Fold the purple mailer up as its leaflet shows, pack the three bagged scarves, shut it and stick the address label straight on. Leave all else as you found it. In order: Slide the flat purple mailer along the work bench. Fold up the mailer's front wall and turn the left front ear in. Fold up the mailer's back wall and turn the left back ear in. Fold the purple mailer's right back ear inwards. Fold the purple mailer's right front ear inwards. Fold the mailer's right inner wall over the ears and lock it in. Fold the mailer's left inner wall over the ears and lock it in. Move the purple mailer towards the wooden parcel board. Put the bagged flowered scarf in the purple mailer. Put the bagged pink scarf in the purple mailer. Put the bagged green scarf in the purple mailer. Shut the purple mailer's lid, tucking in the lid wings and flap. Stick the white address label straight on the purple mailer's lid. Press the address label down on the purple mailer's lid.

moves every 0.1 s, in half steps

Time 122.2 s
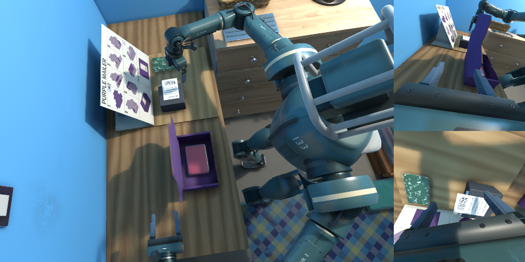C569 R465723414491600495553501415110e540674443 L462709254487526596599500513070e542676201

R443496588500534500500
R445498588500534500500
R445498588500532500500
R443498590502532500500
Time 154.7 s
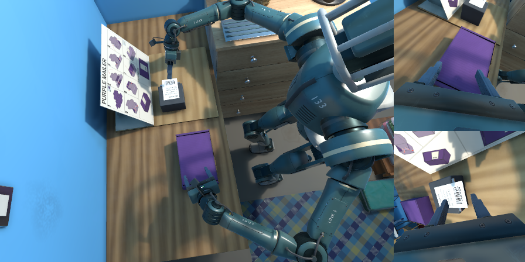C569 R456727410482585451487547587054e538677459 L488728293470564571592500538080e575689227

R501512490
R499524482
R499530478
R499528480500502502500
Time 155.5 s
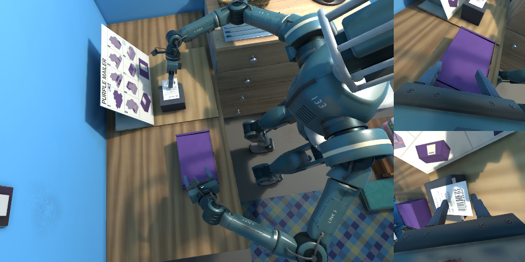C569 R456735404481585451487547587054e537681457 L488728293471564571592500538080e575689227

R498478504
R500478502500500500475
R502480494
R501484492500500500479
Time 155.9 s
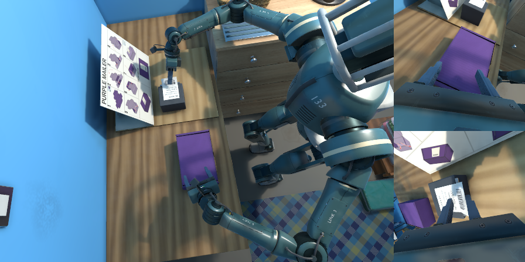C569 R456731404481585452487547588027e537679457 L488728293471564571592500538080e575689227

R501486492
R501490490
R500494494
Re498492500
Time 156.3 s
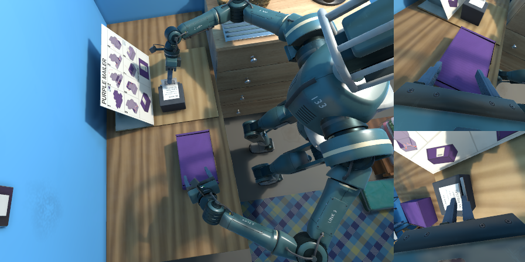C569 R456728402480585452487546588013e537678457 L488728293470564571592500538080e575689227

hold
R500500500500500500487
hold
R500500500
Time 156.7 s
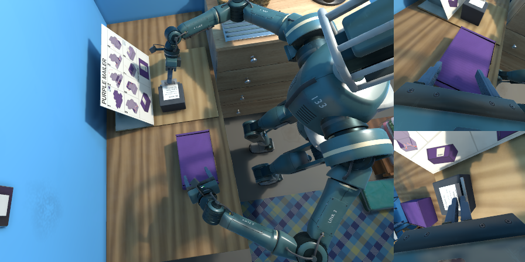C569 R456728402481585452487546588007e537677457 L488728293470564571592500538080e575689227

hold
hold
R500500500
hold
hold
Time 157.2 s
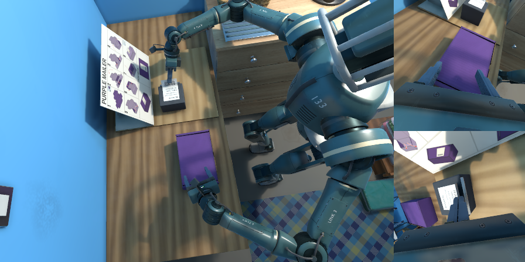C569 R456728402481585452487546588000e537677457 L488728293471564571592500538080e575689227

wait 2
R498482502
R494466504
R492454505 L500500500
R494456504504500500500
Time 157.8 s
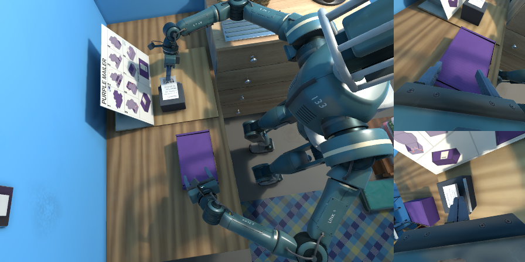C569 R456723403481585452487546588000e536675457 L488728293470564571592500538080e575689227

R496446504514500501500
R500440500524502504500
R509444485526510504500
R516458465524520502500
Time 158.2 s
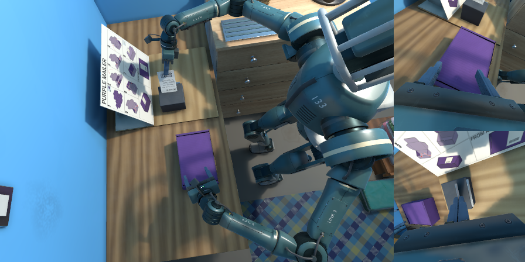C569 R456711402478591465489533594000e534669456 L488728293470564571592500538080e575689227

R522478445518528499500
R525494432512534499500
R527502428508536499500
R529500428506536500500
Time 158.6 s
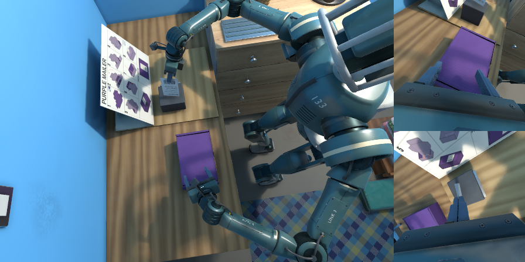C569 R461708389472594481512523597000e530666451 L488728293471564571592500538080e575689227

R531500426502538502500
R531502426498538504500
R529502428494536506500e476492462
R529502430492536505500
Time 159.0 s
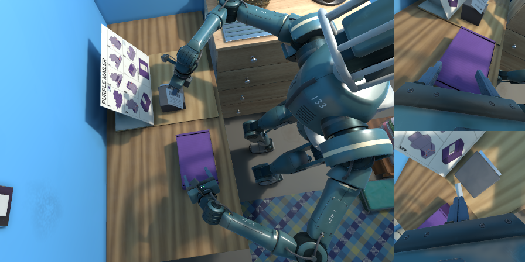C569 R468709373465593489537524590000e525665444 L488728293471564571592500538080e575690227

R529500432489534507500
R527502434487534509500
R524502436483532513500
R524502437483532513500
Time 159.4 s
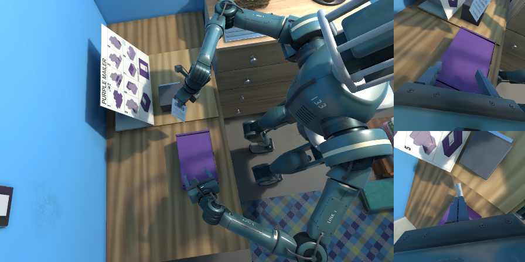C569 R473709359456589490555535576000e521666435 L488728293470564571592500538080e575690227

R524502439483530513500
R524502439483530515500
R524504439483530517500
R524506441485528519500
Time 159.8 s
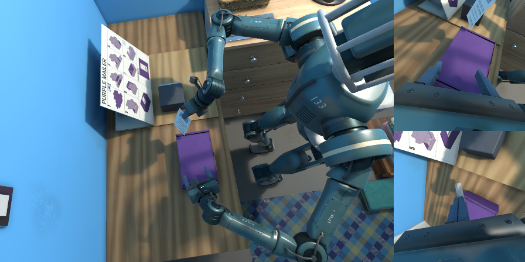C569 R479709346445583491566550557000e518668425 L488728293470564571592500538080e575690227

R522506443487528521500
R522504443487528521500
R522506445486526523500
R522506447486526523500e497510422
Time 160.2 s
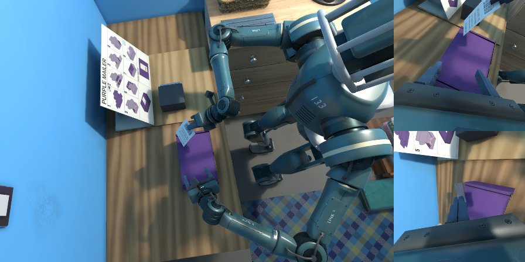C569 R483711334431572496566565537000e515672411 L488728293471564571592500538080e575690227

R522508447488526523500e497486420
R522508447490526525500e502474408
R521508449490526525500e508472406
R521506451488524525500e517474403
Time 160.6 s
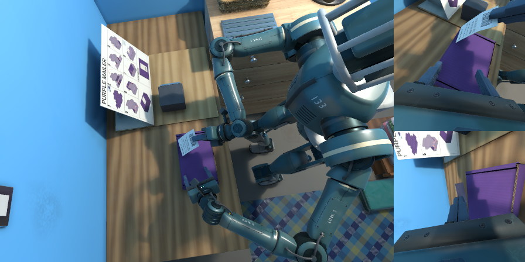C569 R488712323419558505558579519000e516668392 L488728293470564571592500538080e575689227

R519506457491522521500e520480415
R514504465493516518500e521486429
R509504481495510510500e513494463
Re505494486
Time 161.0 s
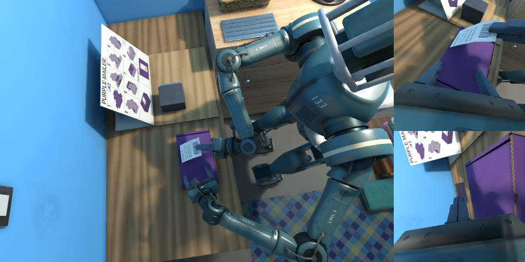C569 R491713315413548513549587508000e520665378 L488728293470564571592500538080e575689227

hold
hold
hold
hold
hold
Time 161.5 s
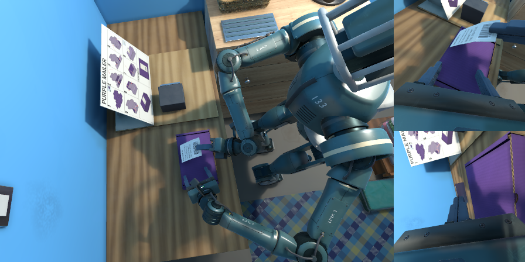C569 R491713315413548513549587508000e520664377 L488728293470564571592500538080e575689227

R498500502
hold
R498500500
hold
hold
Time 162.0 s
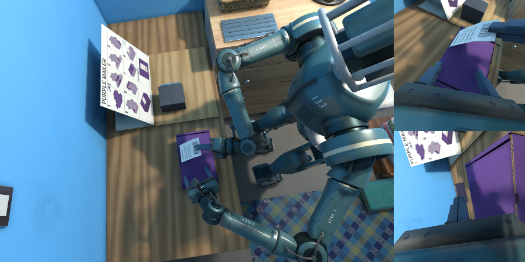C569 R491713316413548513549587508000e520664378 L488728293471564571592500538080e575689227

R498514500e503496492 L498520502
R496528502e505494488 L494538502500500498500
R496530502500502500500e505502488 L494538500
R498526502 L498526500
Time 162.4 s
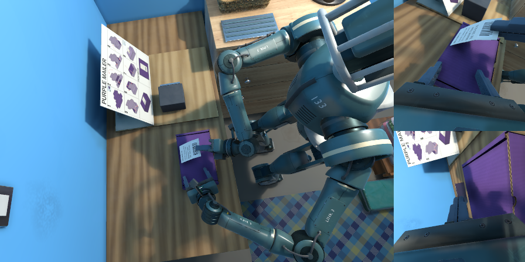C569 R490717316413548513549587508000e520664376 L487733293471564571592500538080e574692228

R506524500 L500522500
R512522501 L500518500
R514524501 L502518500
R514526501
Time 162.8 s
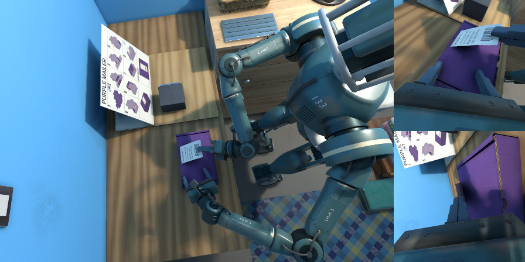C569 R492723316413548514549587507000e521667375 L487735294470563571592501538080e574693229

R514528503
R512528503
R508528501
R508528501
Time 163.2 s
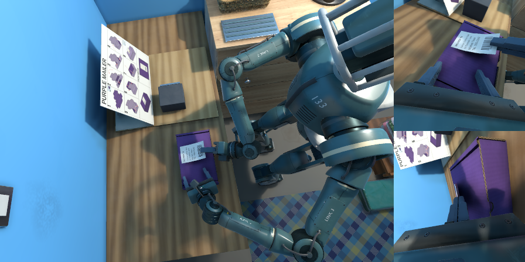C569 R495729317413548514549587507000e522671374 L487735294469563571592502538080e574693229

R506528500
R504524500
R502516500
hold
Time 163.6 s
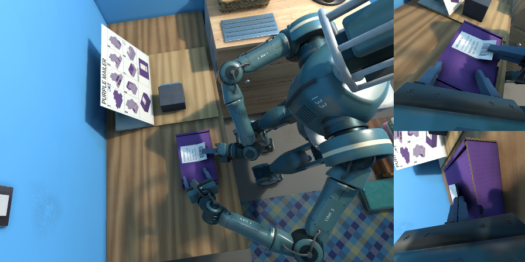C569 R496733317413548514549587507000e523674373 L487735294469563571592502538080e574693229

hold
hold
R500496498500500500514
R500494498
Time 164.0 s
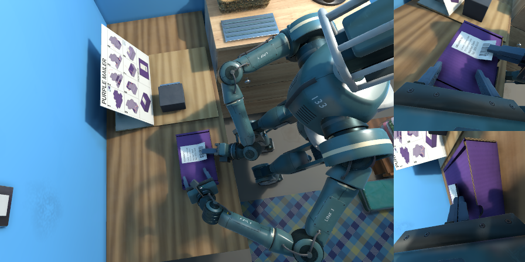C569 R496733317413548514549587507000e523673373 L487735294469563571592502538080e574693229

hold
R502498500
R518498503
R534498506500500498500
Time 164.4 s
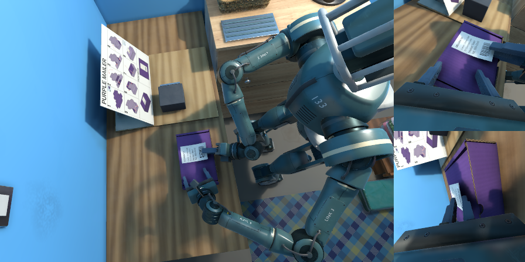C569 R498732317413548514549587507014e523673373 L487735294469563571592502538080e574693229

R540496505498498494500e500488496
R532492504497496490500e496472502
R514486503491492481500e486466523
R496482500488490473500
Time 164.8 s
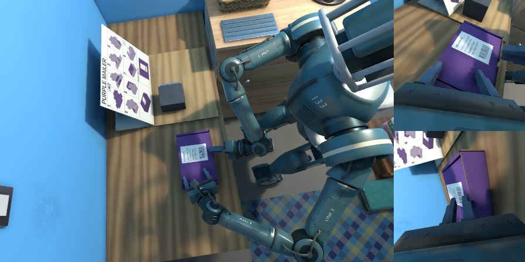C569 R505731318416553511553584507014e521668374 L487735294469563571592502538080e574693229

R484480499486488471500
R474480496486488471500
R445486490491490481500
R415498486497496492486
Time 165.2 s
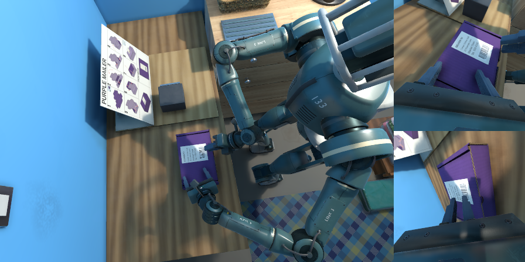C569 R498726317428570497570572504014e517664387 L487735294469563571592502538080e574693229

R401508485
R403514485
R419522488
R442528492
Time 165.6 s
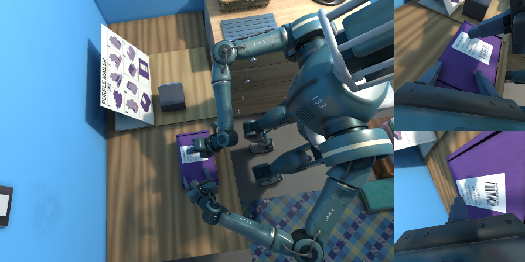C569 R479729314429570497570571504000e517666387 L487735294469563571592502538080e574693229

R468534494500498500500
R488534497
R498524500
hold
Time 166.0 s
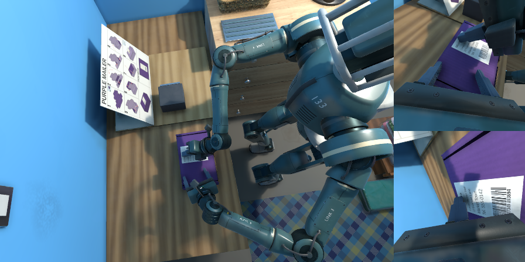C569 R475735314429570496570571505000e517669386 L487735294469563571592502538080e574693229

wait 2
R500504500
R498506500
R498508500
R498510500
R506508500
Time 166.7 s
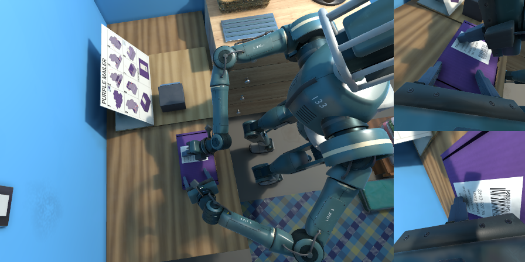C569 R475735314429570496570571504000e518670386 L487735294469563571592502538080e574693229

R520508503
R534510504
R538510505
R538508505
